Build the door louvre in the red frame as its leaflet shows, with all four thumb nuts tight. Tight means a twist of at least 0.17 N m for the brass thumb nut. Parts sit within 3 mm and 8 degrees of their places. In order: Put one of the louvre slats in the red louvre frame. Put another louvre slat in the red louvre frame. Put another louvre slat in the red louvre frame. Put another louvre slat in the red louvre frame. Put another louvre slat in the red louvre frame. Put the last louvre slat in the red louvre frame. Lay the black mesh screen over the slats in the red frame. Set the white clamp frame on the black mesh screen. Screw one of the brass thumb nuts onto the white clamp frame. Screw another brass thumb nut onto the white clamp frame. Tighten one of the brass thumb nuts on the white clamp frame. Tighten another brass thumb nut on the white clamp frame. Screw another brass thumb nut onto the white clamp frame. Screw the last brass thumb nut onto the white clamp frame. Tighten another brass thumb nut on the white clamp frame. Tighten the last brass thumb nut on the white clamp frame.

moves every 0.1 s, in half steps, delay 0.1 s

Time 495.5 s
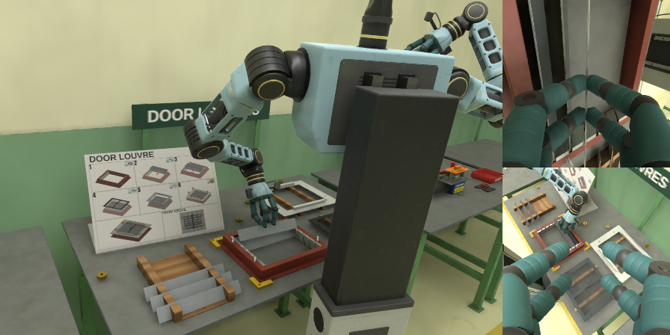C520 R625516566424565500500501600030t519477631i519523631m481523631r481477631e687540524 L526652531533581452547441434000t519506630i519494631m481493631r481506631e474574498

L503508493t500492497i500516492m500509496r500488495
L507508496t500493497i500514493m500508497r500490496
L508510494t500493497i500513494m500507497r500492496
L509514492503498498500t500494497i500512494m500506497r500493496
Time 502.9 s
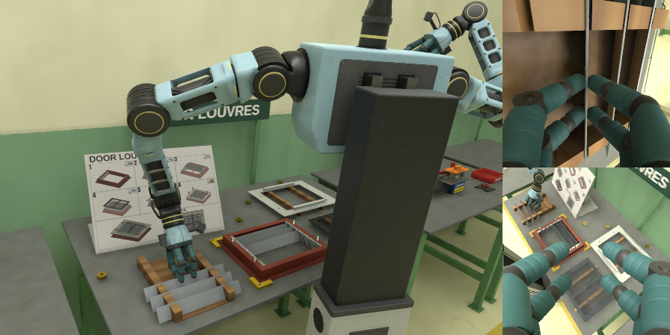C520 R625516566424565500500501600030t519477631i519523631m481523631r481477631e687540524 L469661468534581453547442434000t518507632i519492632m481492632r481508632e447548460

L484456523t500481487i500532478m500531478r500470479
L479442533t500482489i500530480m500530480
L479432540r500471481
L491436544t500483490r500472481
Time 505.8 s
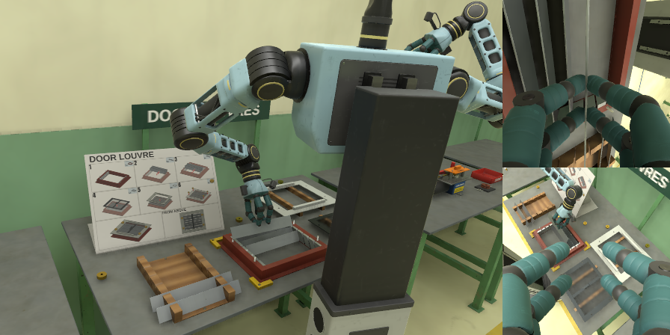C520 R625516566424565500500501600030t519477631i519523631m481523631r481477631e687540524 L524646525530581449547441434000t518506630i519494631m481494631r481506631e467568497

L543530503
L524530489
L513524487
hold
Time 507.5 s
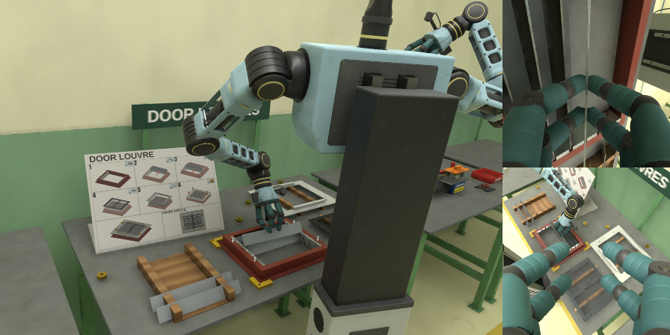C520 R625516566424565500500501600030t519477631i519523631m481523631r481477631e687540524 L530653524529582450548443434000t518507630i519494631m481494631r481506631e472572499

L507510493501502502500t500495498i500511494m500512494r500490495
L508510494t500496498i500510495m500510495r500491496
L509514492502498499500t500496499i500509496m500509496r500492497
L507516488504496495500i500508496
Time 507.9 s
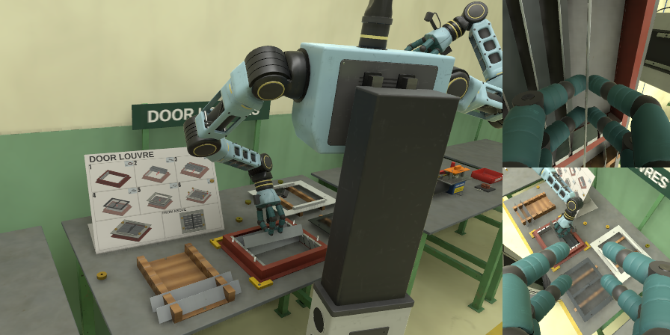C520 R625516566424565500500501600030t519477631i519523631m481523631r481477631e687540524 L532655524529582451548443433000t518508631i519494631m481493631r481507631e473573499

L503514486508496497500t500496499i500507497m500508497r500492497
L501510487514496503500r500492497
L502506489522498512500t500497499r500493497
L505504489530498521500
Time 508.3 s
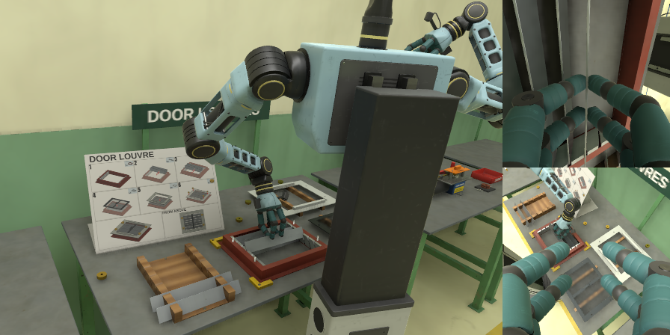C520 R625516566424565500500501600030t519477631i519523631m481523631r481477631e687540524 L532657522529585456550448431000t518508631i519493631m481493631r481507631e472573496

L504504488538500525500i500507497m500507497
L506506487542500527500
L506508487542500527500e488498486
L506510484542500527500e498502489
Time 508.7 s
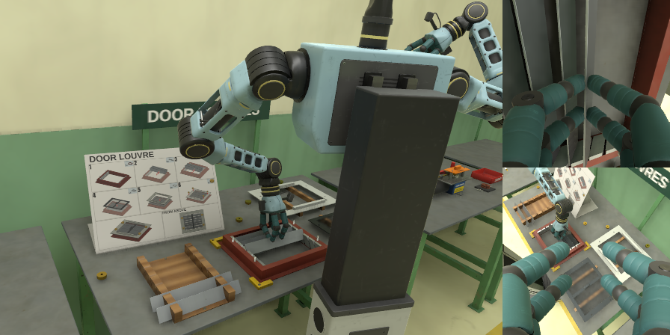C520 R625516566424565500500501600030t519477631i519523631m481523631r481477631e687540524 L533658521514597478556474422000t518508631i519493631m481493632r481507631e469572493

L508512483537500523500m500508496
L511516483530500521500t500498499i500506497m500506497r500495498
L509518484523500516500t500499500i500502499m500502499r500499500
L507516488517500511500t500501500i500499500m500499500r500501500
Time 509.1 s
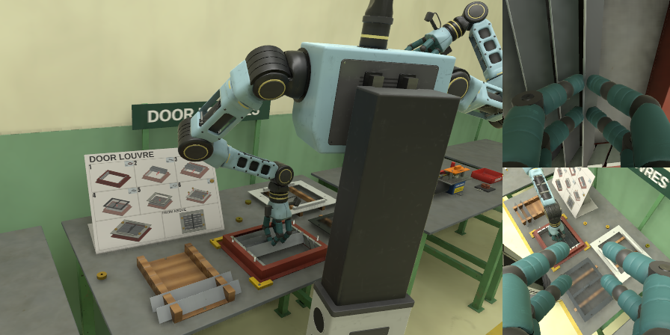C520 R625516566424565500500501600030t519477631i519523631m481523631r481477631e687540524 L534661519503600494558493419000t518508631i519492632m481491632r481508631e470574492

Lt500503500i500497500m500497500r500503500
Lt500505500i500496500m500496500r500505500
Li500497499m500497499
Lt500502500
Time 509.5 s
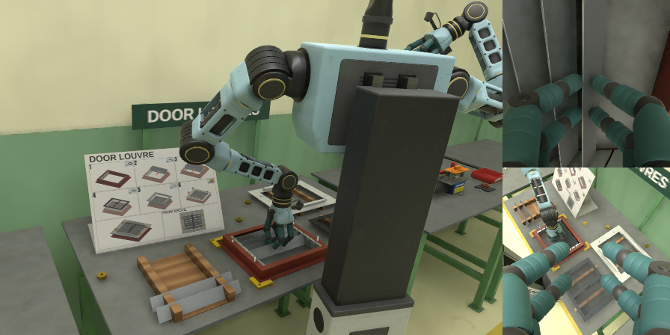C520 R625516566424565500500501600030t519477631i519523631m481523631r481477631e687540524 L535661519502600497558497419008t518512631i519488632m481488632r481512631e471575491

hold
Li500499500
L499498498
L494490502
L490476507t500502500i500498500m500498500r500502500
L481456503
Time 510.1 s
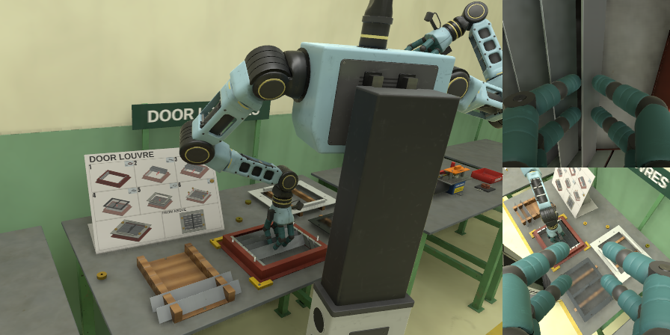C520 R625516566424565500500501600030t519477631i519523631m481523631r481477631e687540524 L534661519502600497558497419010t518513631i519487631m481487631r481513631e470574491

L470438494i500498500
L451440470495500496500t500501500
L434452448488500493500
L415472427482500488500
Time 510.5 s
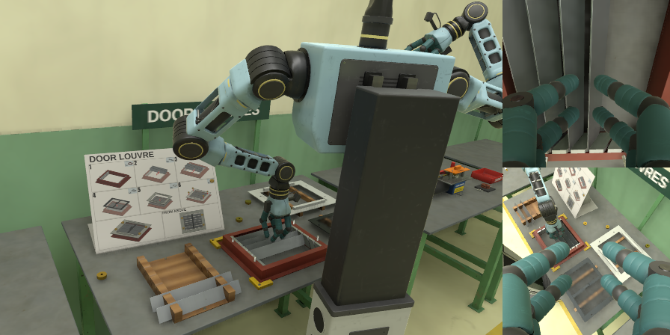C520 R625516566424565500500501600030t519477631i519523631m481523631r481477631e687540524 L528651516503600495558494419014t518515631i519485631m481485631r481515631e462569487

L401488412478500486500e426428429
L393498403476500482500
L390502400475500483500
L390504400473500482500
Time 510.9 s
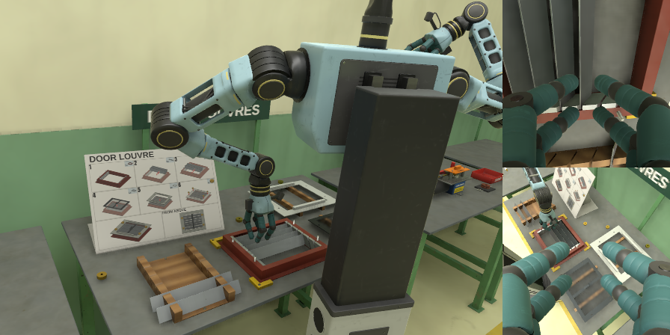C520 R625516566424565500500501600030t519477631i519523631m481523631r481477631e687540524 L513650503512598484557480420014t518515631i519485631m481485631r481515631e451557475

L390506400473500482500
L390506400475500481500
L390506400475500481500
L390504400475500481500
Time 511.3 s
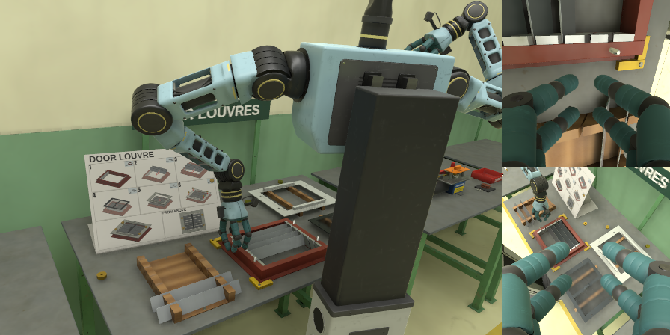C520 R625516566424565500500501600030t519477631i519523631m481523631r481477631e687540524 L498651489520594472554465423014t518515631i519485631m481485631r481515631e446546464

L392506402473500482500
L399508406476500482500
L410510411478500486500
L431516421482500488500
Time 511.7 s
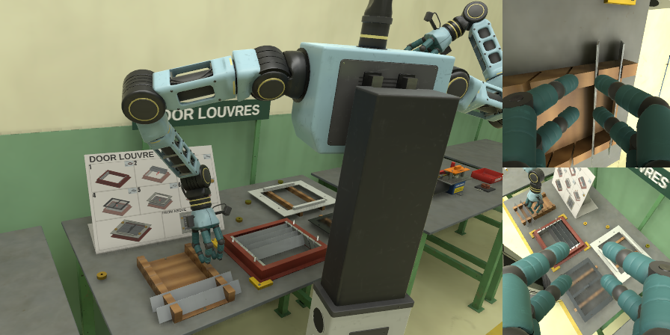C520 R625516566424565500500501600030t519477631i519523631m481523631r481477631e687540524 L481652474529587459550450429014t518515631i519485631m481485631r481515631e445540459

L451524434487500492500
L477532448491500494500
L496538462
L508538468
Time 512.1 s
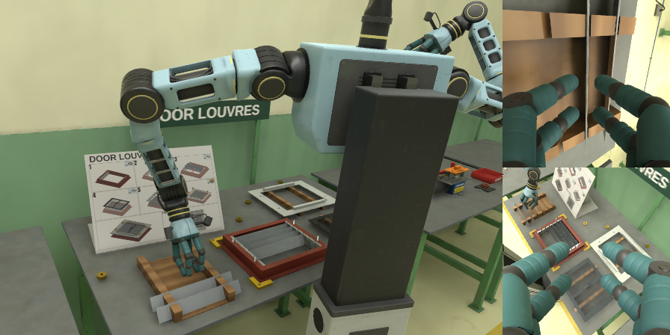C520 R625516566424565500500501600030t519477631i519523631m481523631r481477631e687540524 L474656463534582453547442434014t518515631i519485631m481485631r481515631e445542458

L513534477
L509526482
L508518487
hold
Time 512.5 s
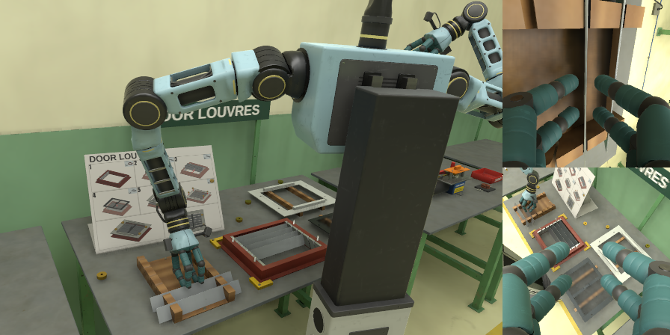C520 R625516566424565500500501600030t519477631i519523631m481523631r481477631e687540524 L475661460534581453547442434014t518515631i519485631m481485631r481515631e446545459

hold
hold
L502500499
hold
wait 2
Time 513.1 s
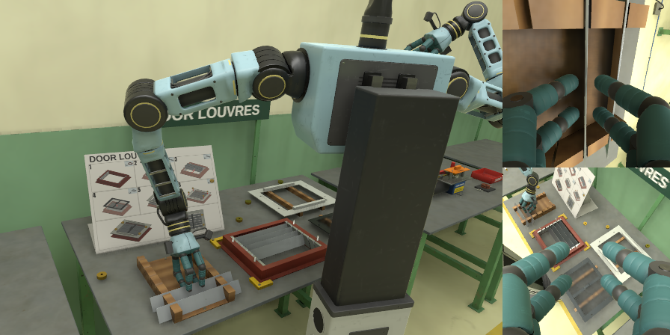C520 R625516566424565500500501600030t519477631i519523631m481523631r481477631e687540524 L476662460534581453547442434014t518515631i519485631m481485631r481515631e446546460

hold
L502500499
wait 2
L502500499t500495500i500505500m500505500r500494500
hold
Lt500495500i500505500m500505500r500494500
Lt500495500i500506500m500505500r500494500
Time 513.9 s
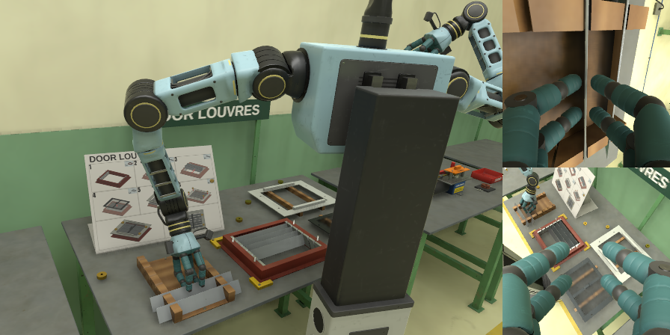C520 R625516566424565500500501600030t519477631i519523631m481523631r481477631e687540524 L476662460534581453547442434004t518510631i519490631m481490631r481509631e446546460

Lt500495500i500505500m500505500r500495500
Lt500495500i500505500m500505500
L498496501t500496498i500508496m500509496r500491496
L496488505t500489493i500520488m500520488r500479488
